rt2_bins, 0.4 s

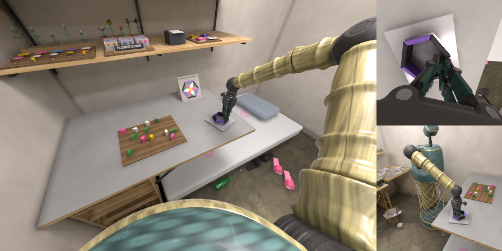R 798 -421 67, 1 -1 -100, 5 -100 1, 12. Base. Head -10 44. Camera 131 -16 653, 71 -13 -70, -18 -98 0

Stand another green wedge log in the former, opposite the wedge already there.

0 128 128 128 128 128 128 194 128 128 128 128 128
